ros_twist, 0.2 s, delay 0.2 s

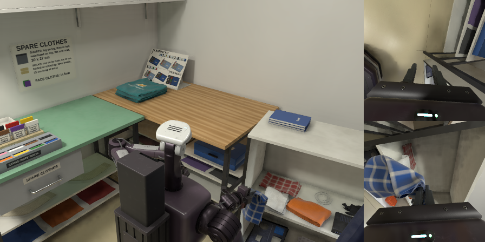R 563 -118 651, 96 -17 -21, 21 -3 98, 5. L 446 244 570, 42 0 -91, 91 0 42, 41. Base. Camera -662 -600 1661, 71 56 -43, 63 -78 2

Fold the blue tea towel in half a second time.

right_twist: {linear: {x: 0.000, y: 0.000, z: 0.000}, angular: {x: 0.00, y: 0.00, z: 0.00}}
right_gripper: {position: 0.004}
left_twist: {linear: {x: 0.000, y: 0.000, z: 0.000}, angular: {x: 0.00, y: 0.00, z: 0.00}}
left_gripper: {position: 0.041}
cmd_vel: {linear: {x: 0.000, y: 0.000}, angular: {z: 0.00}}
